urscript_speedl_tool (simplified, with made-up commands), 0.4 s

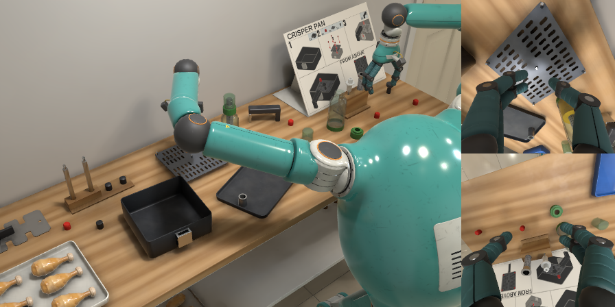R 464 888 1443, -1 100 -1, -91 -1 -42, 78, tips 0 -52 146, 12 43 147, -12 43 147. L -137 979 1294, 0 100 0, 12 0 99, 33, tips 0 26 145, 12 -24 147, -12 -24 147. Base. Camera 1068, -1 63 78, 100 2 0

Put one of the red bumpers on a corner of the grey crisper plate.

right: speedl(in_tool([-0.108, -0.137, 0.195, 0.00, -0.01, 0.02]), a=5)
right: rq_move(159)
right: set_thumb([0.000, 0.028, 0.000])
right: set_index([0.000, -0.034, 0.000])
right: set_middle([0.000, -0.034, 0.000])
left: speedl(in_tool([0.000, -0.001, -0.072, 0.00, 0.00, 0.00]), a=5)
left: rq_move(189)
left: set_thumb([0.000, 0.000, 0.000])
left: set_index([0.000, 0.000, 0.000])
left: set_middle([0.000, 0.000, 0.000])
set_base([0.000, 0.000, 0.000])
